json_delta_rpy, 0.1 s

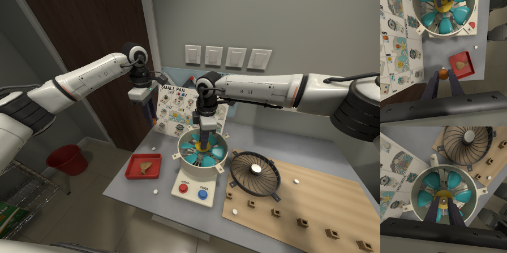R 503 25 172, 0 0 -100, -97 -26 0, 26. L 541 254 230, 0 0 -100, -100 2 0, 29. Base. Head 10 42. Camera 150 15 586, 73 13 -67, 18 -98 0

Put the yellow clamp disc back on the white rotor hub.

{"right": {"position": {"x": 0.1, "y": 0.0, "z": 1.0}, "grip": 0.00}, "left": {"grip": 0.00}}
